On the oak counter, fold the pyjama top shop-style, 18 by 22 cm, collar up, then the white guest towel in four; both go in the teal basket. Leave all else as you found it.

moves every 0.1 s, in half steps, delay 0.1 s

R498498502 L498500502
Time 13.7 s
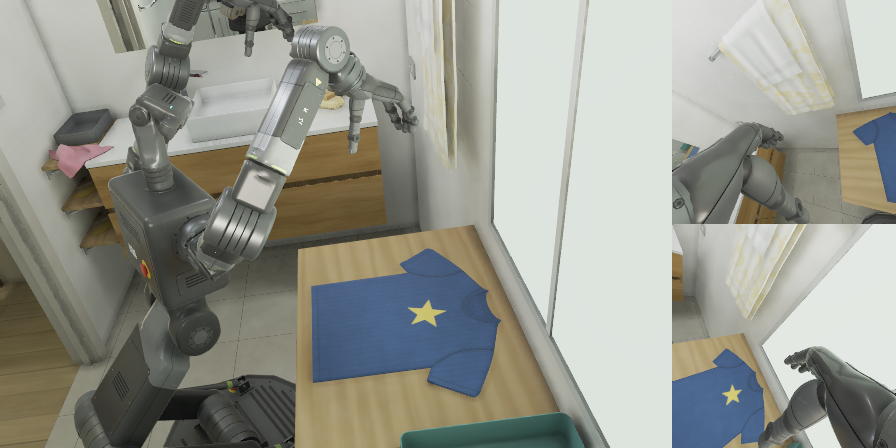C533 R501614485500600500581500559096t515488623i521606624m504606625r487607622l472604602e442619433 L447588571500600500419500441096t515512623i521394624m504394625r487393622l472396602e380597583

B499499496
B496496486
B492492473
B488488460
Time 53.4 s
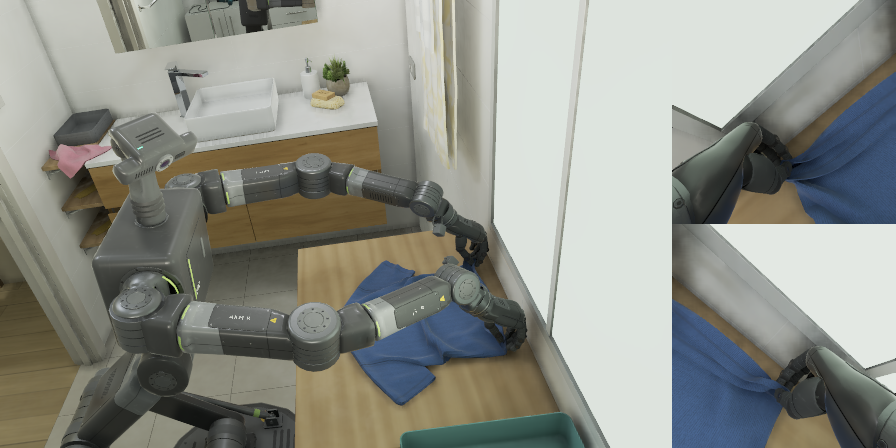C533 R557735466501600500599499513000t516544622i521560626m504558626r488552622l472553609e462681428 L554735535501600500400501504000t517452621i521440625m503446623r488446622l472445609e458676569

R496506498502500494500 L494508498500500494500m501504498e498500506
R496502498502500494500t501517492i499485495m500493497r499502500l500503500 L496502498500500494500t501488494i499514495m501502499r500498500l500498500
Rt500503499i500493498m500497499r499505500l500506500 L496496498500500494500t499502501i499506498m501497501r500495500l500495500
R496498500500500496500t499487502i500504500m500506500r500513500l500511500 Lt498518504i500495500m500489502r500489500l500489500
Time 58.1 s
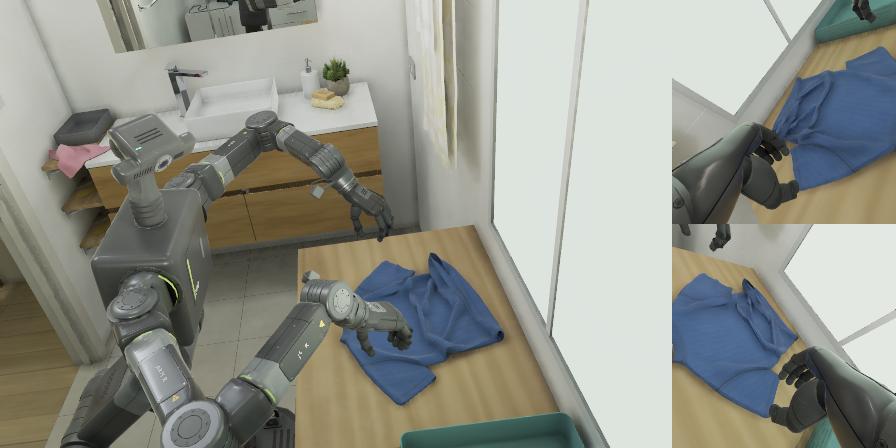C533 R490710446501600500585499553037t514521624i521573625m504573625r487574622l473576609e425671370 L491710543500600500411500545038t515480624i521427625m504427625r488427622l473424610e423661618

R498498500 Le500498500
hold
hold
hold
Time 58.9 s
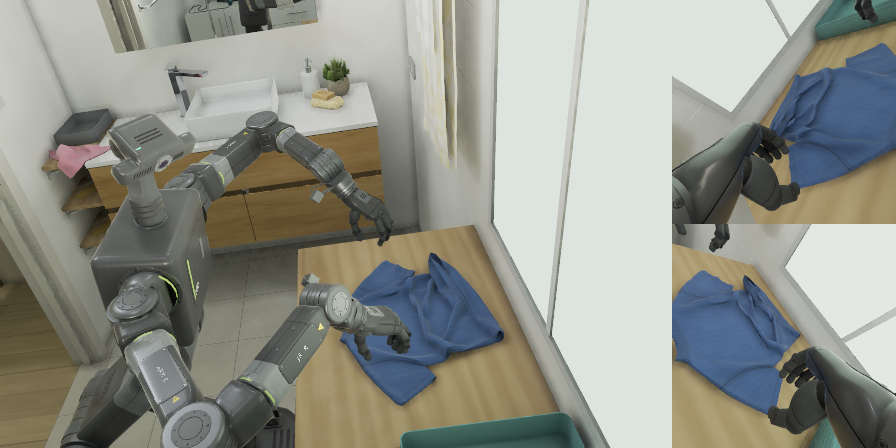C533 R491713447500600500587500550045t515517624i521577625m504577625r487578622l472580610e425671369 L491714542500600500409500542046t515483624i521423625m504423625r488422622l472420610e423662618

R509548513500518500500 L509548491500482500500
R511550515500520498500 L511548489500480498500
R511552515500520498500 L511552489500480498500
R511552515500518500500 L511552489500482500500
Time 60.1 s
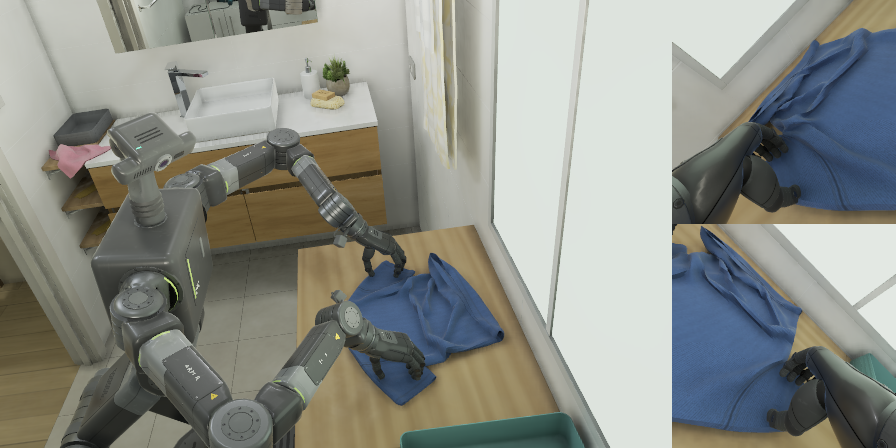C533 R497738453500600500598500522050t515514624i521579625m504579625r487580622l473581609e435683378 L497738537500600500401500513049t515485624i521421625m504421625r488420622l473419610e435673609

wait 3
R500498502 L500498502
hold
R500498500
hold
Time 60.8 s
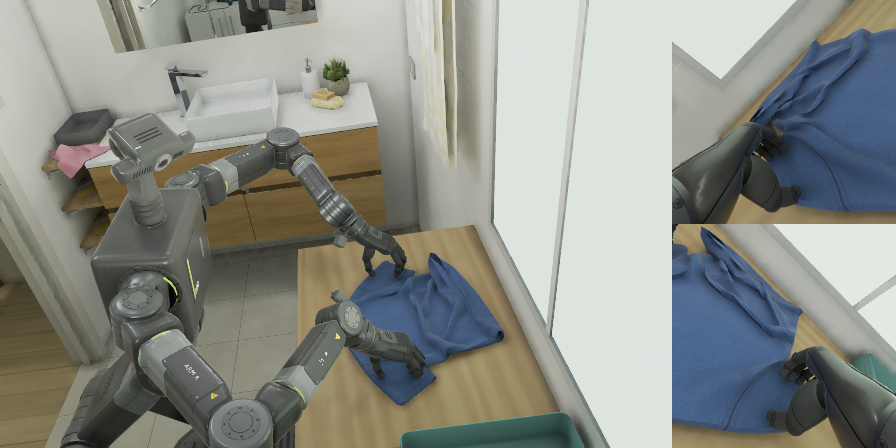C533 R497738454500600500598500522050t515514624i521579625m504579625r487580622l473581609e435683379 L497738537500600500401500514049t515485624i521421625m504421625r488420622l473419610e435672609

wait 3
R498500500 L498500500
R498502500 L498502500
R498502500 L498502500
R498502500 L498502500
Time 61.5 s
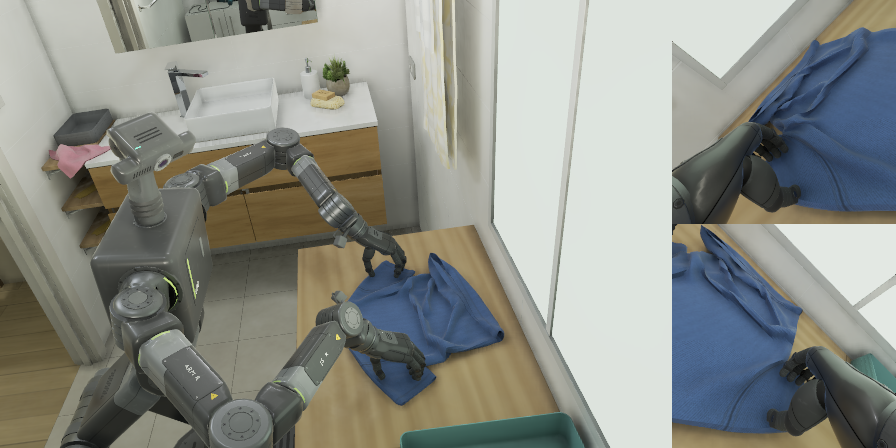C533 R497738453500600500598500522050t515514624i521579625m504579625r487580622l473581609e435683378 L497738538500600500401500514049t515485624i521421625m504421625r488420622l473419610e435673609

R498502500 L498502500
R498502500 L498502500
R500502500 L498502500
R496502500 L496502500500498500500
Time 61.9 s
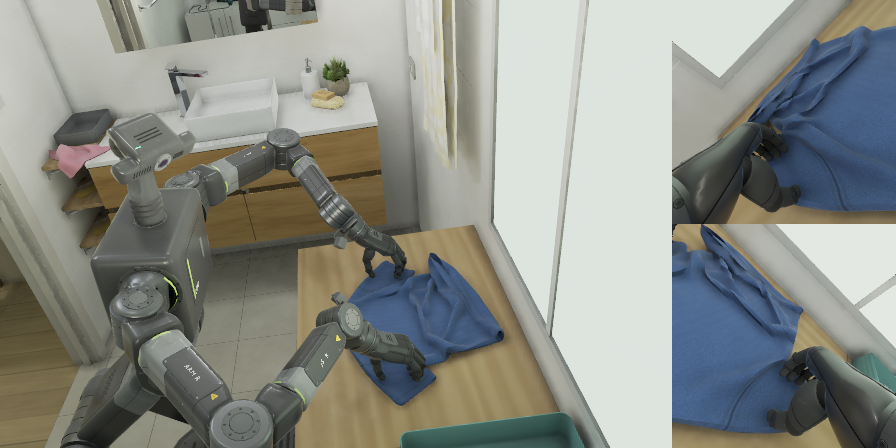C533 R497739453500600500598500522050t515514624i521579625m504579625r487580622l473581609e435683379 L497739538500600500401500514049t515485624i521421625m504421625r488420622l473419610e435673609

R490502501500502500500 L490502501
R486502499 L484502501500498500500
R484502499 L480502504500496500500
R482502499 L478502504
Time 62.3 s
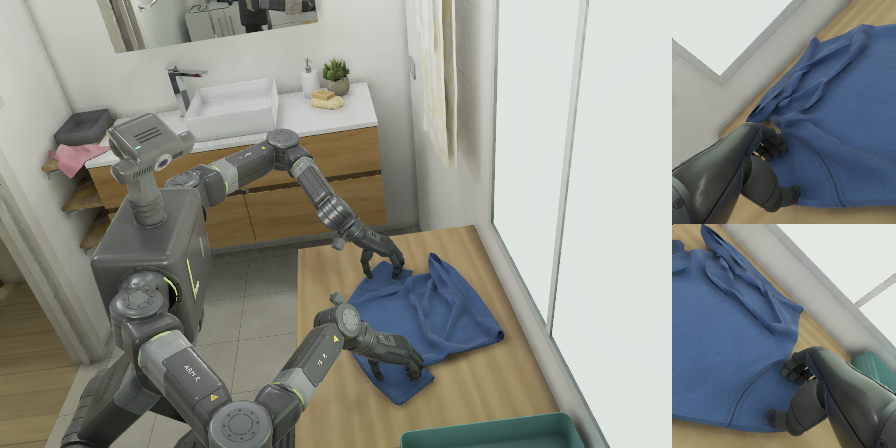C533 R496739453500600500598500521049t515515624i521579625m504579625r487580622l473581609e434683378 L495739538500600500401500512049t515485624i521421625m504421625r488420622l473419610e435673610

R480502500500502500500 L478502504500496500500
R478502498 L476502504500496500500t501502500
R476502498m500500501 L474502504500496502500
R476502498 L472502504500496502500
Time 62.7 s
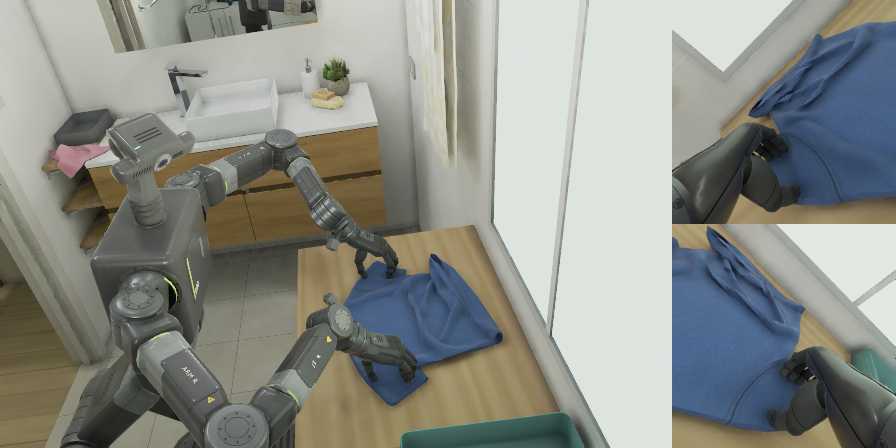C533 R492739453500600500598500520049t515515624i521579625m504579625r487580622l473581609e433684377 L491739539501600500400501509049t515485624i521421625m504421625r488420622l473419610e433674611

R476502498500502500500t500498500 L470502506500494500500
R474502498 L468502505500494500500
R474502498498502502500 L470502504
R474502498498502502500 L470502504500496502500
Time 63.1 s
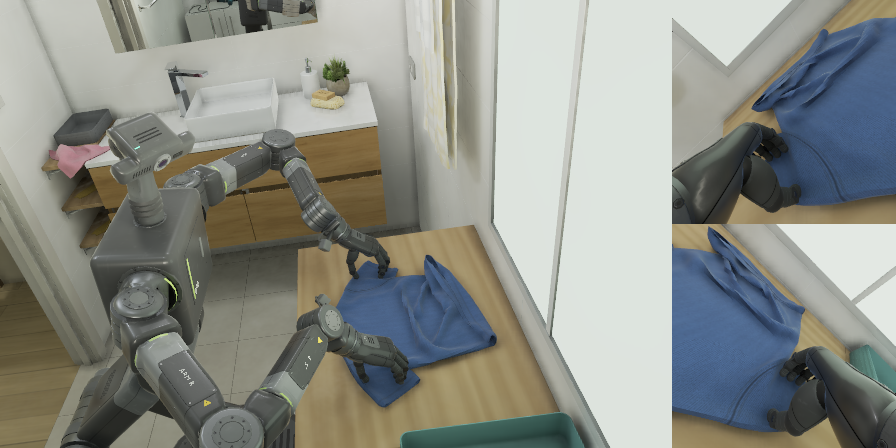C533 R488739453501600500598499519050t515514624i521579625m504580626r487580622l473581609e431684376 L486739539501600500400501505050t516485624i521421625m504421625r488420622l473419610e431675613

R474502498 L468502507500494502500t499502501i500500501
R472502498500502500500m499499499 L468502507500494500500
R472502498 L470502506500494500500m501500500
R474502498500502502500 L470502504i500501500
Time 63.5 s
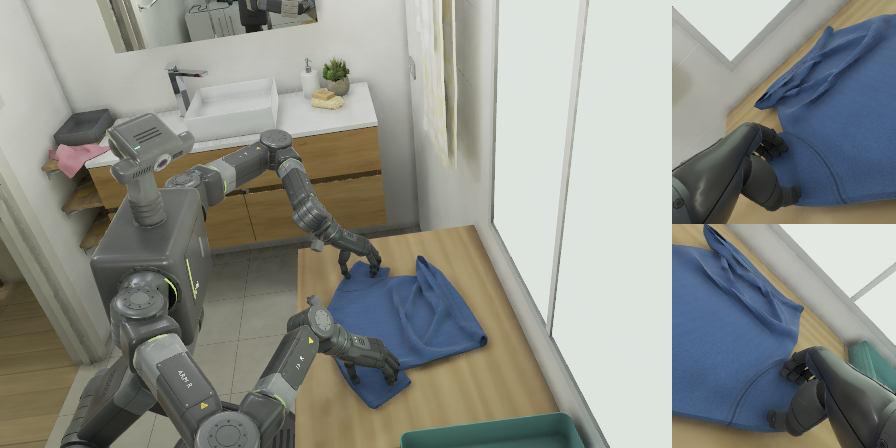C533 R483739453501600500598499518050t515514624i521579625m504579625r487580622l473581609e430684375 L480739541501600500400501502050t515485625i521420626m504421625r488420622l473419610e429675615

R476502498500502502500 L470502504500496502500
R478502500m501500500 L472502504500496500500t500502500
R478502500500502500500 L474502504500496500500
R478502500 L474502504500496500500i500501499m499500500
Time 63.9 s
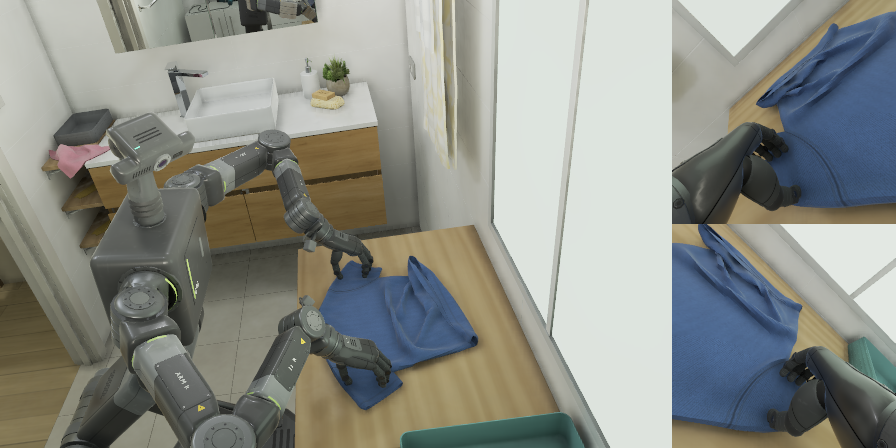C533 R479739453500600500599500517050t515514624i521579625m504579625r487580622l473581609e428685374 L475739542501600500400501499050t515486625i521420626m505421625r488420622l473419610e427676616

R480502498m500500501 L476502504500496502500
R482502497 L480502504500496502500i500501499
R484502497500502500500t500498501 L482500503500496500500
R488502499m500499500 L486500503t500502499
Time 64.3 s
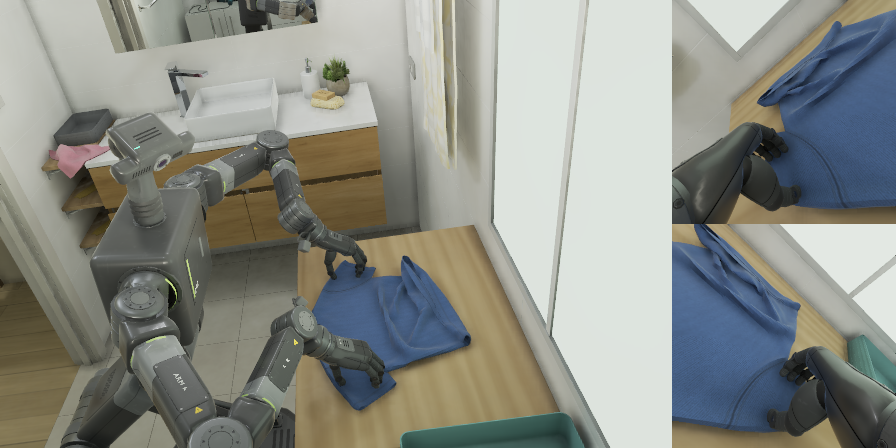C533 R475739452501600500599499516050t515514624i521579625m504580626r487580622l473581609e427685373 L471739542500600500400500496050t515486625i521421625m504420625r488420622l473419610e425677617

hold
Rm500499500
Rt501498500
hold
Rm500499500 Lt500500501i500499501
hold
R496502500t501495500i500503501m500502500r500503500l500503500 L498498500t500497500i500502500m500502500r500502500l500501500
R496490500500500502500t501495499i500503500m500503499 L498490500t500495500m500501500r500506500l500506500
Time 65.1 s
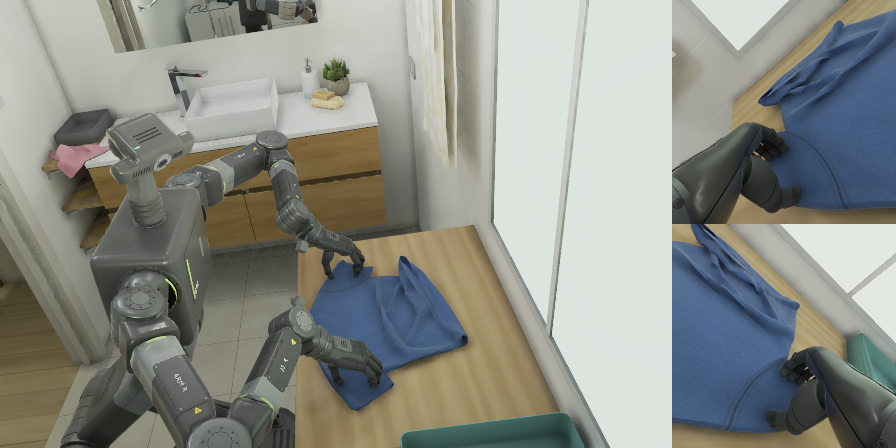C533 R474739452501600500599500515050t515514625i521579625m504579625r487580622l473581609e427685372 L470739543500600500400500495051t515487624i521421626m504420625r488420622l473419610e425677617

R496478500t501495499m500503500 L498478500t501487498i500507499m500503499
R498468500m500502500 L500468500t501481497i500510499m500505499r500505500l500505500
R498466500500498500500t499501500 L500466500t500503500i500499500m500501500r500497500l500497500
R500470504500496500500 L500464500i500495501m500499501
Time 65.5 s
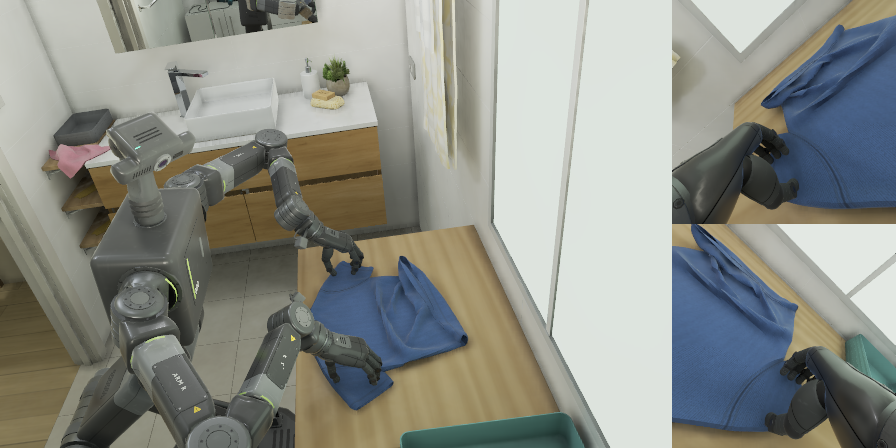C533 R474736452499600500599501515058t516509624i521582625m504582625r487583622l472584609e427684372 L470736543500600500400500495033t516474623i521428625m504424624r488426622l472424610e424675618

R498480504500496500500 L502470500
R498490504 Lr500499500
Rt500501500
L498498500
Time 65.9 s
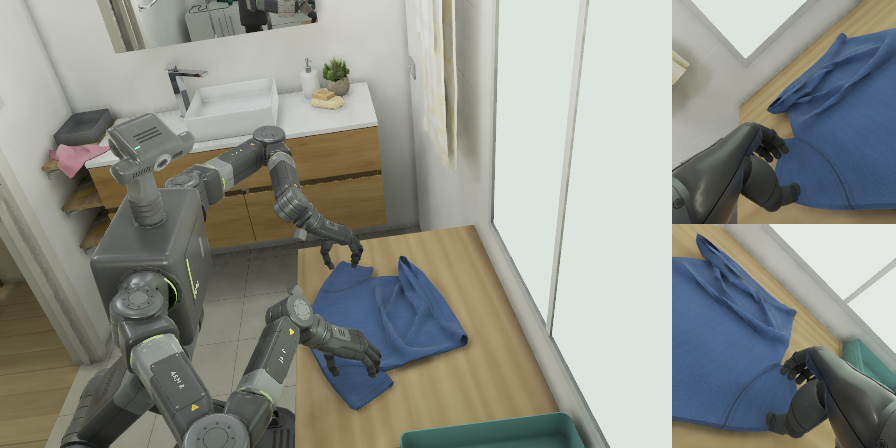C533 R474732453499600500598501518057t515511624i521582625m504583625r487583622l472584609e427682372 L470731543500600500400500495045t515483624i521423626m504423625r488422622l472421610e424673618

hold
R498500500
R498502500
R498504500
R498504500
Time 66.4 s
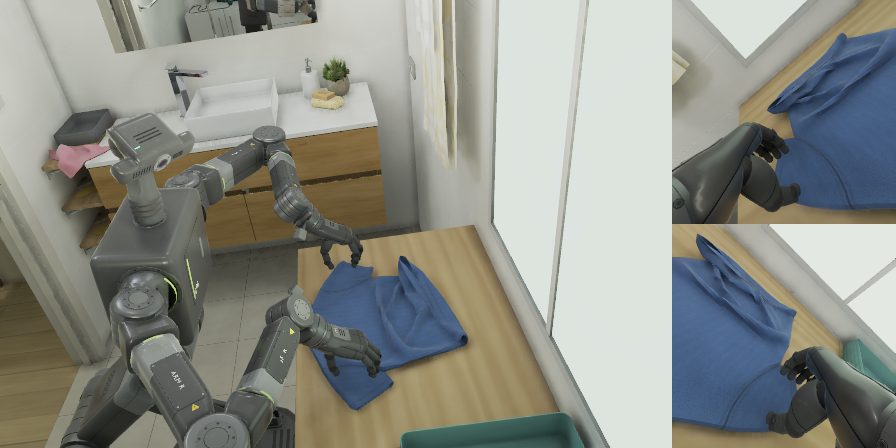C533 R474732453499600500598501518056t515511624i521582625m504583625r487583622l472584609e427682372 L470731543500600500400500495046t515484624i521423626m504423625r488422622l472421610e424673618

R498506500
R498506500
R498504500
R498504500
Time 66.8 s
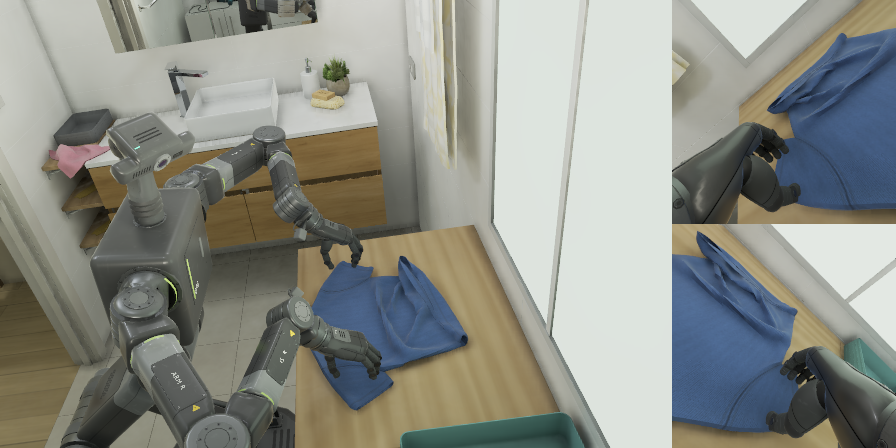C533 R474733453499600500598501518056t515511624i521582625m504583625r487583622l472584609e427683372 L470731543500600500400500495046t515484624i521423626m504423625r488422622l472421610e424673618

R498504500
R498504500
R500502500
hold
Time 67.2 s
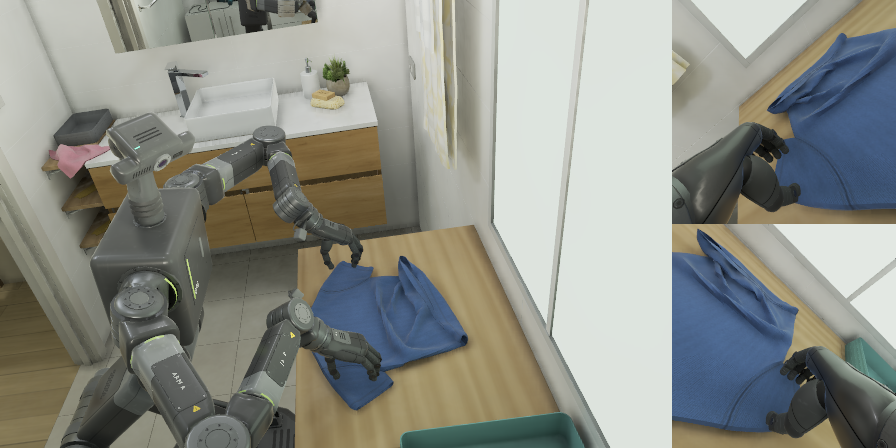C533 R474735453499600500598501518056t515511624i521582625m504583625r487583622l472584609e427683372 L470731543500600500400500495046t515484624i521423626m504423625r488422622l472421610e424673618

hold
R497492518500494500500 L508490499
R497486538500488500500 L520482500
R500484552500484500500 L528476502
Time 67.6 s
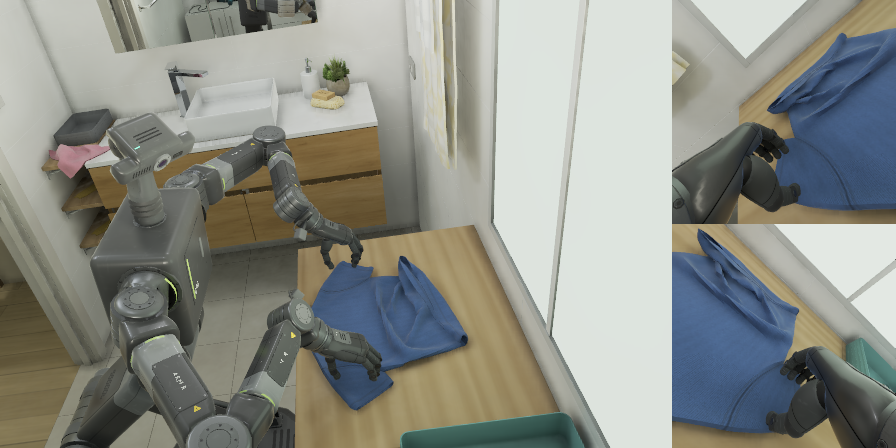C533 R474735454499600500598501519056t515511624i521582625m504583625r487583622l472584609e428684373 L471730543500600500400500495046t515484624i521423626m504423625r488422622l472421610e424673618

R501484558500484500500 L532474503
R499486564500482500500 L536472501
R498486570500478498500 L540472501
R498488576500478498500e548500552 L544476500
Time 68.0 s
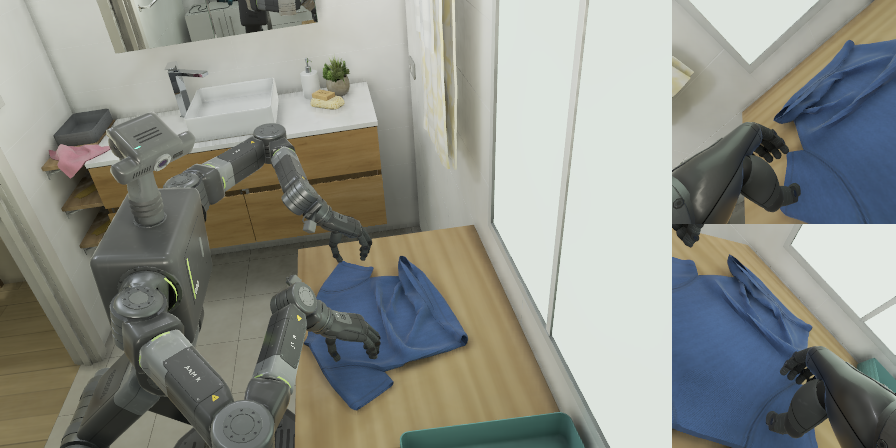C533 R474732466499600500595501531056t515511624i521582625m504583625r487583622l472584609e436685380 L478725543500600500400500495046t515484624i521423626m504423625r488422622l472421610e426671617

R497492583502478500500e549498558 L548480500
R497496585502478500500 L550488502
R497500585500476500500 L550494500
R497504585500476498500 L552496500
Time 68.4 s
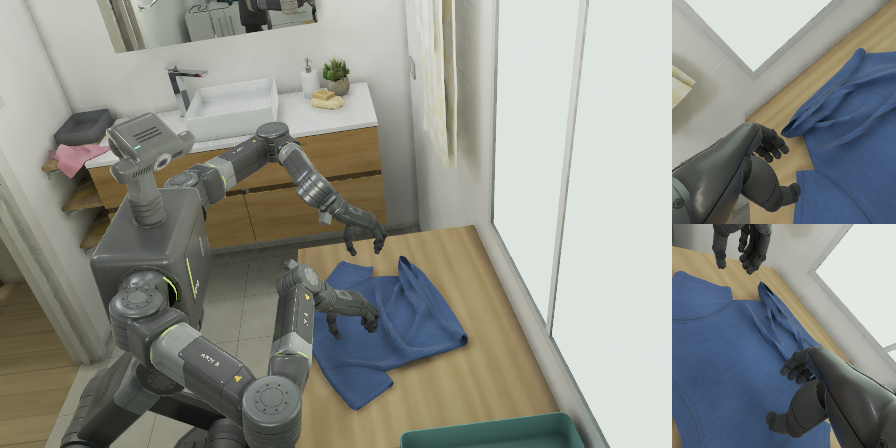C533 R474730483499600500589500545056t515511624i521582625m504583625r487583622l472584609e447685392 L488722543500600500400500495046t515484624i521423626m504423625r488422622l472421610e429669614

R497508583500478500500 L554496498e524494478
R496512579502480500500 L552498496
R496514573502482500500 L550498494
R496518569502482500500e521510557 L546498494
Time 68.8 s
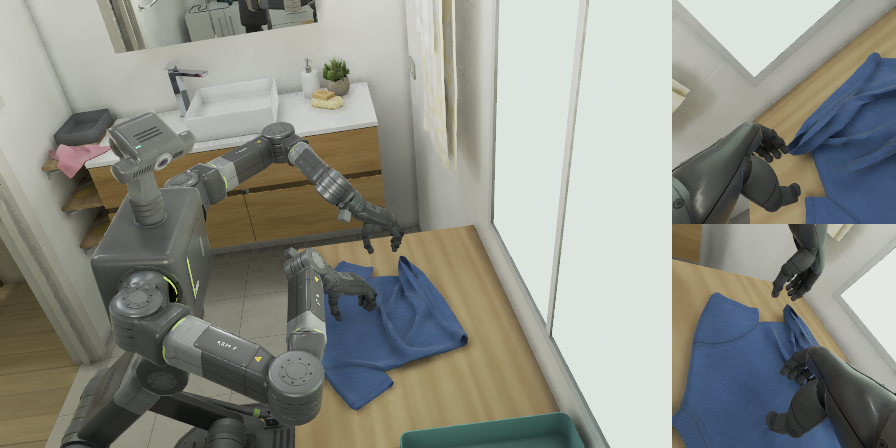C533 R474732500499600499581501559056t515511624i521582625m504583625r487583622l472585609e454687406 L499721543500600500400500495046t515484624i521423626m504423625r488422622l472421610e434668610

R497518562500484498500e516506553 L544496494
R496518554500486498500e512508547 L540496495
R496516546502490500500e507510540 L532496495
R496510526502494500500 L516500497
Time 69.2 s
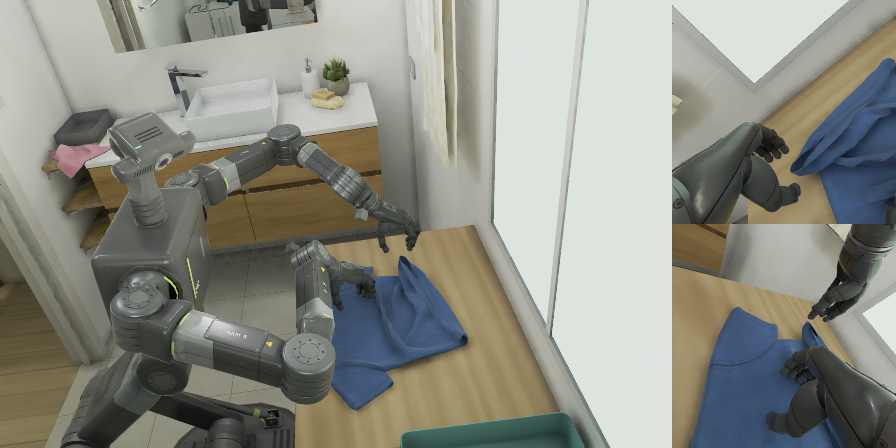C533 R474736514500600499573501568056t515511624i521582625m504583625r487583622l472584609e458689418 L509721542500600500400500495046t515484624i521423626m504423625r488422622l472421610e438669606

L506498498
hold
L498496496
hold
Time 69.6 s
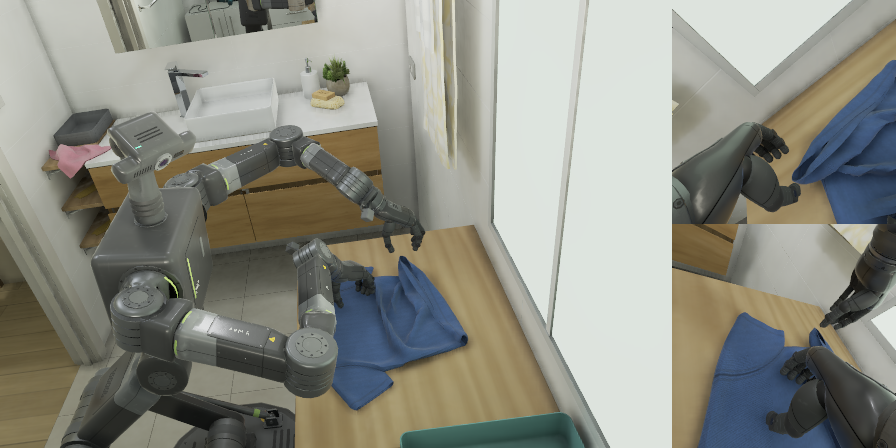C533 R474738518500600500571500570056t515511624i521582625m504583625r487583622l472584609e458690421 L511722542500600500400500495046t515484624i521423626m504423625r488422622l472421610e439669605

hold
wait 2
R500498496 L498496496
hold
R498498498
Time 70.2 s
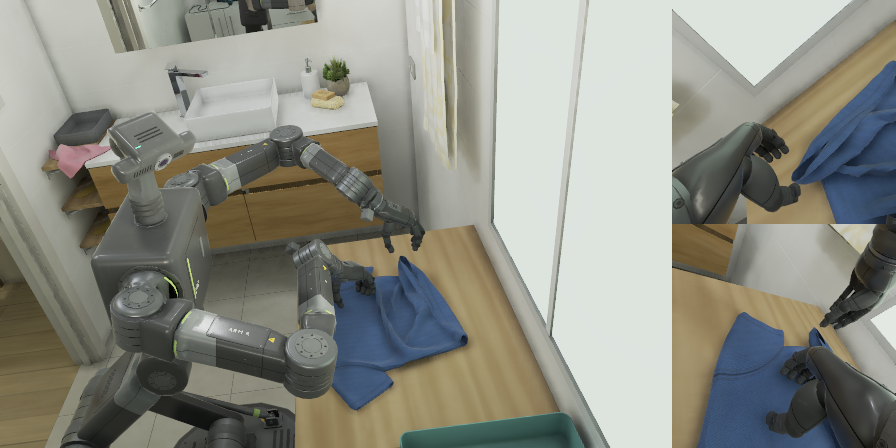C533 R474738517500600500571500570056t515511624i521582625m504583625r487583622l472584609e458690421 L511721541500600500400500495046t515484624i521423626m504423625r488422622l472421610e439669605

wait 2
R498500498
R498502498
R498504498
R500504498
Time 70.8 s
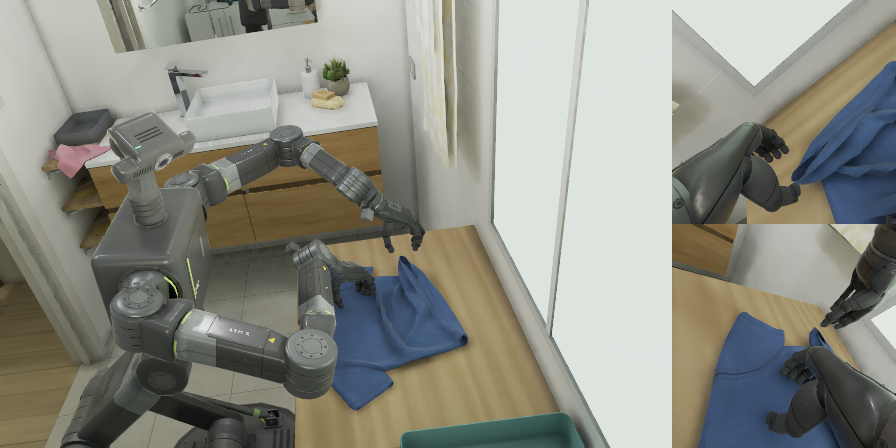C533 R474738517500600500571500570056t515511624i521582625m504583625r487583622l472584609e458690420 L511721541500600500400500495046t515484624i521423626m504423625r488422622l472421610e439669605

R500504498
R498504498
R498504498
R498504498
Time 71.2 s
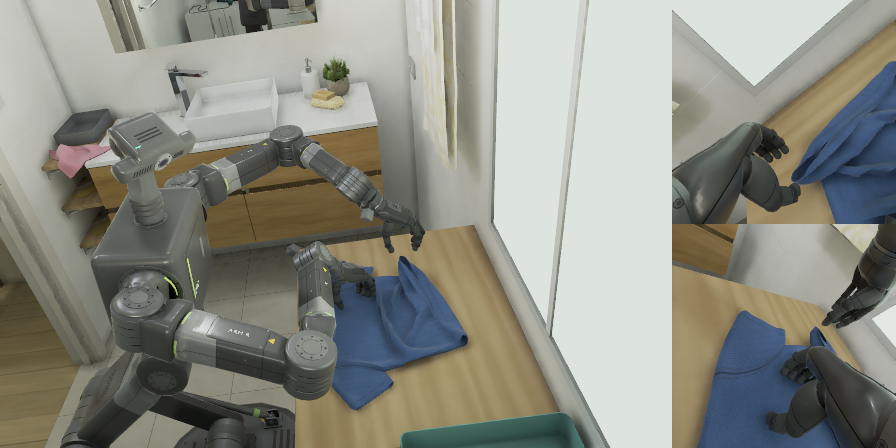C533 R474739517500600500571500570056t515511624i521582625m504582625r487583622l472584609e458691420 L511721541500600500400500495046t515484624i521423626m504423625r488422622l472421610e439669605

hold
hold
Ri500501501m500500501
Rt500501501
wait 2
L498508498
L498518500
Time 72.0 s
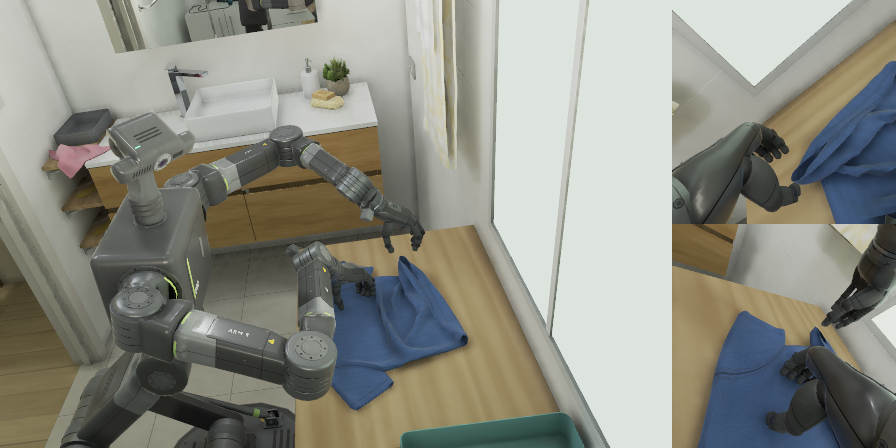C533 R474739518500600500571500570056t515511625i521582626m504582625r487583622l472584609e458691420 L511721541500600500400500495046t515484624i521423626m504423625r488422622l472421610e440669604

L496526500500502500500
Ri500502499 L498528500
R498504498t500501499 L496532498
L498532498
